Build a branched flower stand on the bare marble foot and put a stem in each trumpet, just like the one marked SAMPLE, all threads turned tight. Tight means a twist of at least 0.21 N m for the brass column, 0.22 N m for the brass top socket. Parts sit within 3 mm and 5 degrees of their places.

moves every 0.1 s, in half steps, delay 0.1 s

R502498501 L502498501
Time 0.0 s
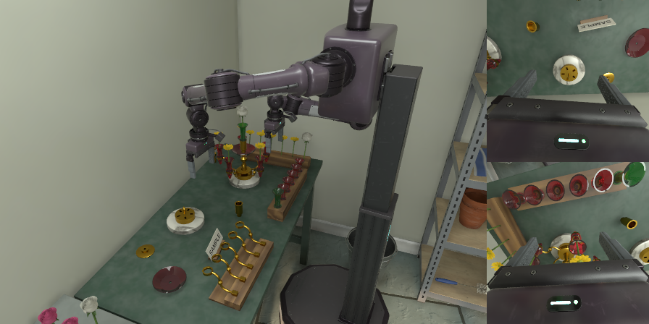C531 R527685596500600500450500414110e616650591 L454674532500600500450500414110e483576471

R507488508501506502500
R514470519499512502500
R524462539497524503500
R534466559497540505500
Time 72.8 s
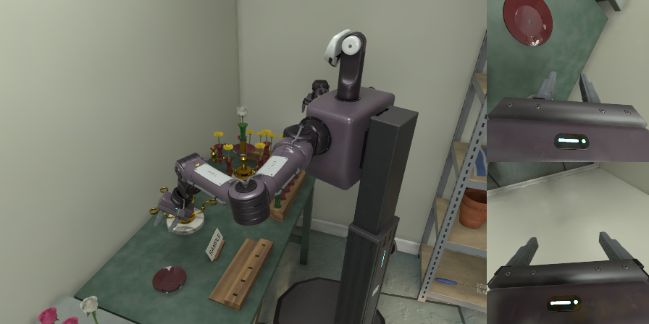C531 R584691708499586552406482528110e613685607 L422701482447585500415447500042e497628418

R369406527550422448500e501474532
R356412511551420445500
R347420496553418441500
R341428478555414438500
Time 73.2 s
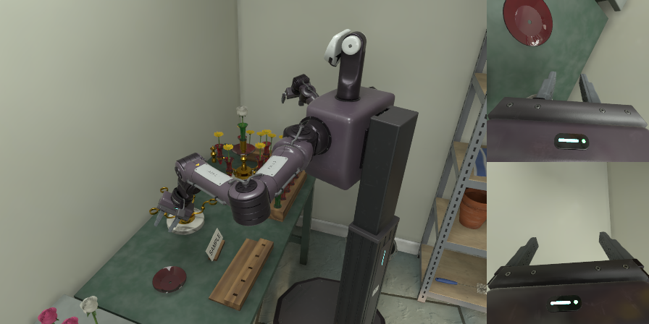C531 R553671713491562578408525469110e614678614 L422701482447585500415447500042e497628418

R337436464558412434500e502464534
R338442454562410429500e497456537
R346448449569410425500e497448542
R361458447572412423500e499440543
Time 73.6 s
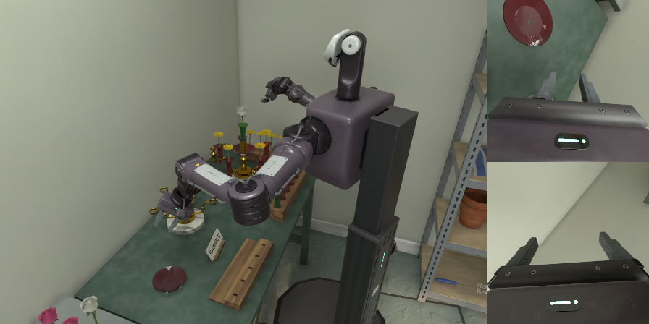C531 R517657705461536584469581451110e615668623 L422701482447585500415447500042e497628418

R381470449574414422500e500432542
R410484452575416423500e504426540
R440502460571420425500e509424537
R470518471568426427500e512426530
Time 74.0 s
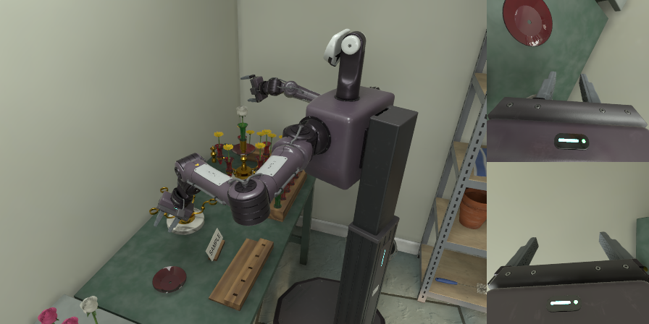C531 R492653694429527565542590508110e616652632 L422701482447585500415447500042e497628418

R499528484562432433500e515428524
R525536491554436439500e520430518
R548540501545442444500e520436513
R566538508537446449500e520442509
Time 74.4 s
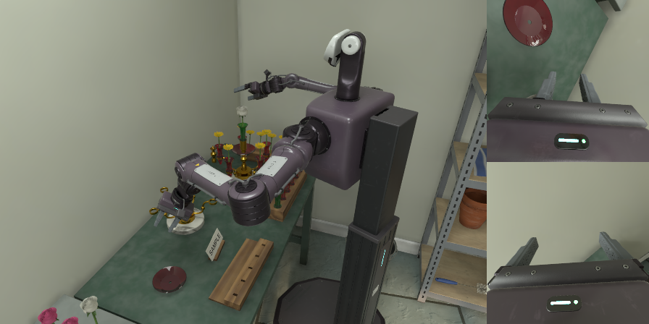C531 R493660691419542541558545568110e621637636 L422701482447585500415447500042e497628418

R579534510529450456500e520446506
R586528510524456462500e521452503
R589524511517462466500e517458501
R588518509512466474500e519466500
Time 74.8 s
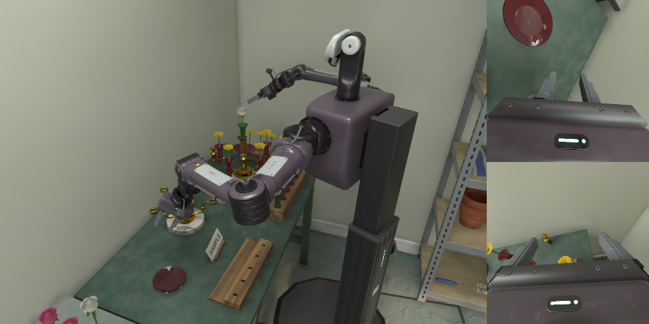C531 R510668693424561523537511592110e627626636 L422700482447585500415447500042e497628418

R584512507508470479500e518472498
R578508504506474482500e514474496
R567504501502478487500e511476498
R557502498501482490500
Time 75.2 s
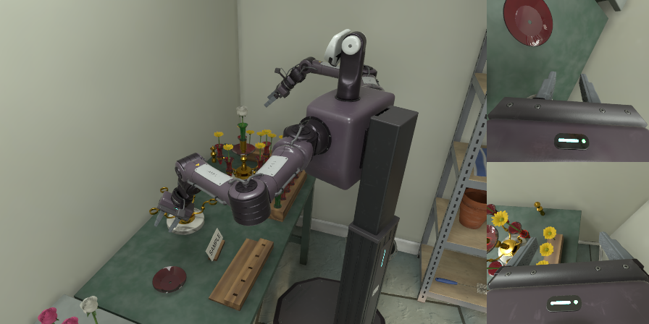C531 R528671695431571511517501599110e632621635 L422701482447585500415447500042e497628418

R548500498500486493500
R537500498500490496500
R524498497499492498500
R514498496
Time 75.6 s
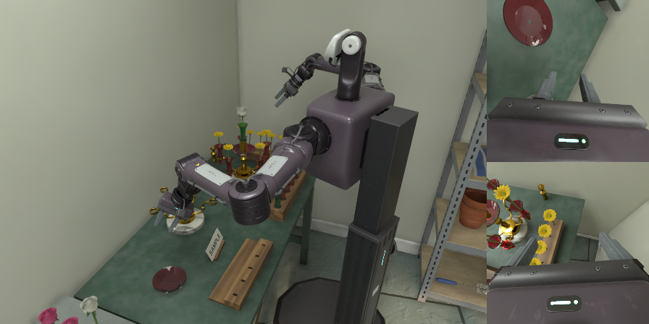C531 R537671695433574505508500600110e634619635 L422700482447585500415447500042e497628418

R506498499
hold
hold
hold
hold
